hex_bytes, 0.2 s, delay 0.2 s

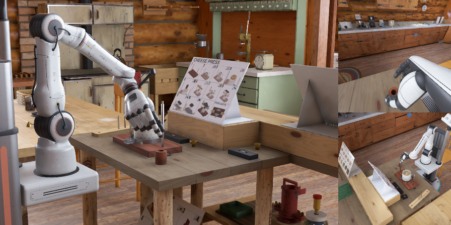R -37 434 1933, 56 83 -4, -8 0 -100, 43, tips 21 22 177, 22 111 178, 9 62 105, -14 57 94, -30 56 84. Base. Camera 567, 0 18 98, 100 0 0

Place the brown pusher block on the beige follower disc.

7EE80A828800800800AF3800800800800800800800800800800800800800800800800800800
